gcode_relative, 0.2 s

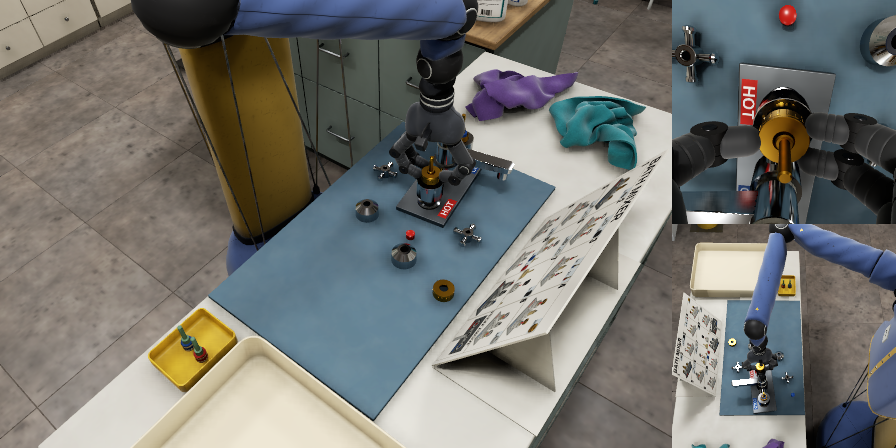R 642 -31 94, 0 0 -100, -94 -34 0, 30, tips 0 -28 159, 15 25 159, -15 23 159. Camera 1188 -670 885, -54 39 -74, 64 76 -7

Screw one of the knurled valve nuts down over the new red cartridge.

G91 G1 X0.0 Y-0.1 Z0.0 A0.0 B0.1 C-20.9 S14.7
M100 (index) 0.0 -1.0 0.6
